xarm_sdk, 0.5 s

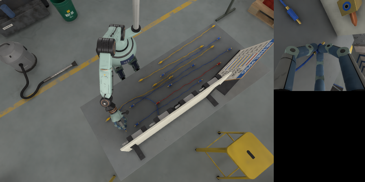R 589 -348 904, 73 -1 -69, 32 -88 36, 6, tips 0 -13 145, 6 3 142, -11 8 146. Base. Camera 844 -285 2083, -35 13 -93, 54 84 -8
arm.set_servo_cartesian([589.3, -347.9, 904.0, 152.5, -39.3, 38.3])
arm.set_gripper_position(38)
arm.move_thumb(0.0, -13.2, 145.3)
arm.move_index(5.7, 3.0, 142.3)
arm.move_middle(-11.2, 8.2, 145.8)
base.move(0.0, 0.0, 0.0)

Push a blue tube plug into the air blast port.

arm.set_servo_cartesian([599.8, -347.7, 896.6, 151.2, -40.3, 39.1])
arm.set_gripper_position(37)
arm.move_thumb(0.0, -10.7, 144.3)
arm.move_index(8.8, 5.1, 144.3)
arm.move_middle(-10.6, 4.2, 144.8)
